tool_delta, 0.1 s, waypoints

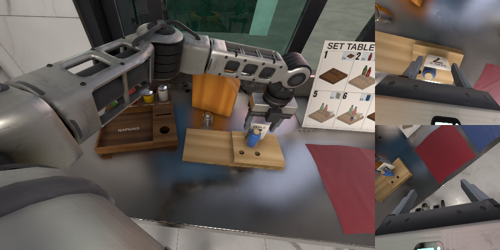R 383 219 63, 23 90 37, 85 0 -53, 110. L 232 394 360, 1 100 10, 99 0 -11, 71. Base. Head 32 47. Camera 474, 0 73 68, 100 0 0

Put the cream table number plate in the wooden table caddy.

R500500500500500500500 L500500499500500501478 B501500500 E499500
